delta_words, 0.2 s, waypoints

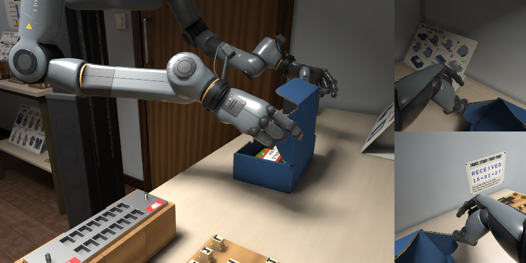R 165 212 565, 75 62 22, 31 -4 -95, 18, tips 15 24 123, 26 74 125, 6 44 75, -13 40 67. L 348 212 864, 13 62 -77, -99 3 -15, 19, tips 16 -24 123, 26 -74 125, 6 -44 75, -13 -40 66. Base. Camera 376, 0 34 94, 100 1 0

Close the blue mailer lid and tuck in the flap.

R left 2 down 1 away 14 tipaway 0 open 12t503488501i500501500m500500500r500500500 L left 14 down 1 near 4 tipaway 0 open 10t503511501i500500500m500500500r500499500 B500500500
